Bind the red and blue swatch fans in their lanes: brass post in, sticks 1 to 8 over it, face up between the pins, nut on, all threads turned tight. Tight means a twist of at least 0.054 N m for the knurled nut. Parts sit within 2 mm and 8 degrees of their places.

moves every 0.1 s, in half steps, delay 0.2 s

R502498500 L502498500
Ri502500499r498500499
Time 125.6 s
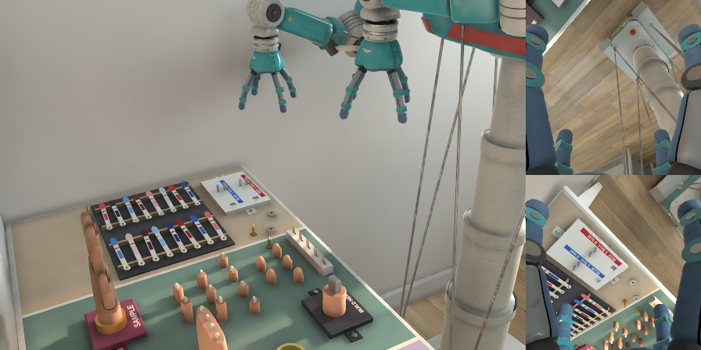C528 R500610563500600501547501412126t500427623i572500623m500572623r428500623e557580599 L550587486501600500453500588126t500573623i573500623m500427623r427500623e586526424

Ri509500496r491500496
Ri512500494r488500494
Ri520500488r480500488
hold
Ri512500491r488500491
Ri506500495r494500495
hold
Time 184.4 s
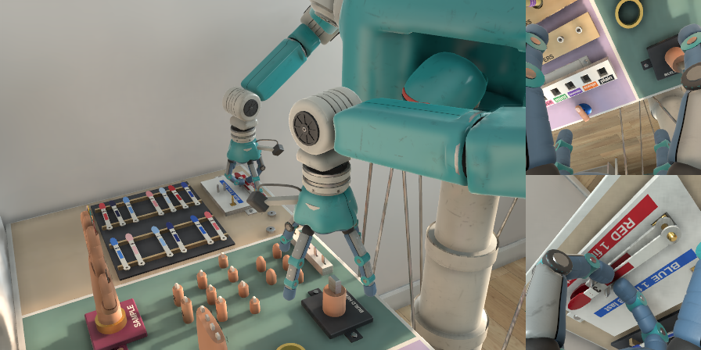C528 R484657543500600504410502457005t500491611i586500616m500510611r413500615e535564573 L517610396500600500428500570126t500573623i573500623m500427623r427500623e568545346

hold
R500498500502500502500
R500498500504500503500
R500498500504500501500
R500498500504500501500
R500498500504500503500
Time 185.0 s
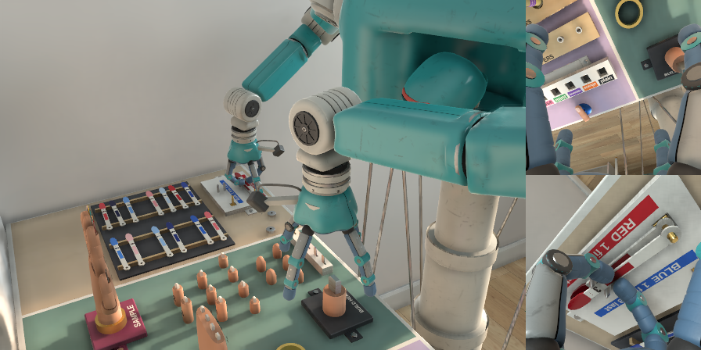C528 R484657543499600505410501457005t500491611i586500616m500510611r413500615e536564573 L517610396500600500428500570126t500573623i573500623m500427623r427500623e568545346

R502498500504500503500
hold
R500498500
hold
hold
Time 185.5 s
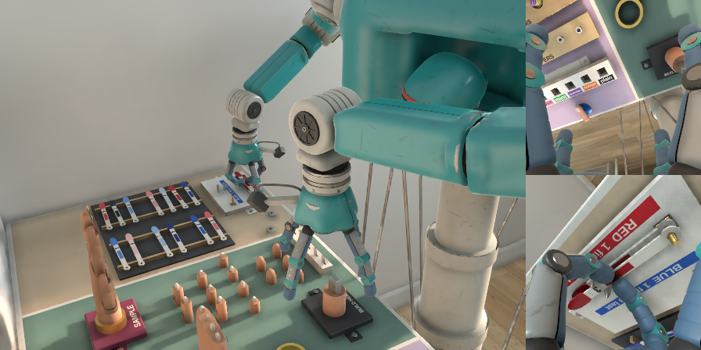C528 R484657543497600508410501457005t500491611i586500616m500510611r413500615e536565573 L517610396500600500428500570126t500573623i573500623m500427623r427500623e568545346

hold
R500504500502500500500
R500512498
R500508498502500500500
R502502500
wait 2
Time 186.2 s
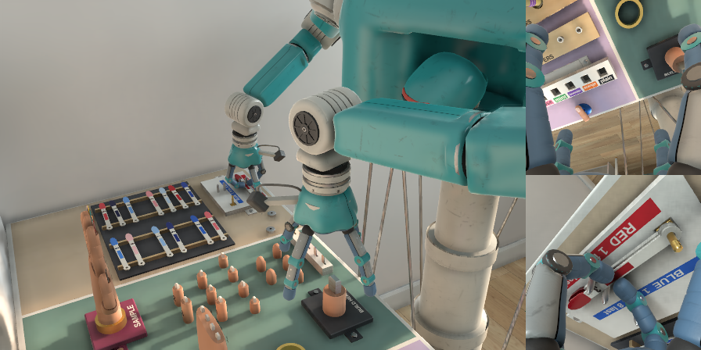C528 R484659542497599510410502457005t500491611i586500616m500510611r413500615e536567572 L517610396500600500428500570126t500573623i573500623m500427623r427500623e568545346

Rt500502499m500497498r501500501
Rt500501500m500499500r500500501
Rt500499500m500501500r500500499
Rt500497500m500502500
Rt500496500m500504500r501500500
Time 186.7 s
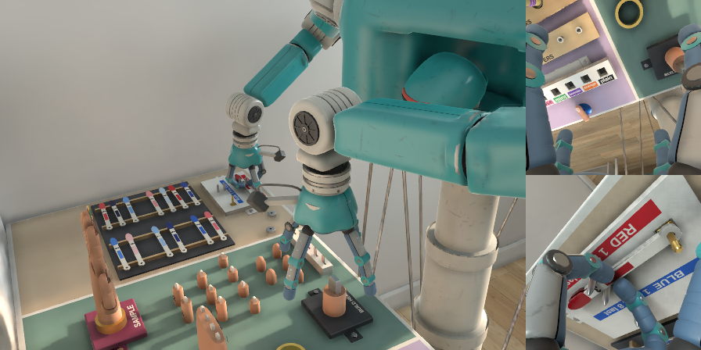C528 R484659542497599510410502457005t500491612i586500616m500510611r412500615e536567572 L517610396500600500428500570126t500573623i573500623m500427623r427500623e568545346

Rm500503500r500500499
Rr498500498
Rr497500497
R500494500
R498478500
R494462501498500500500i503500498r494500495
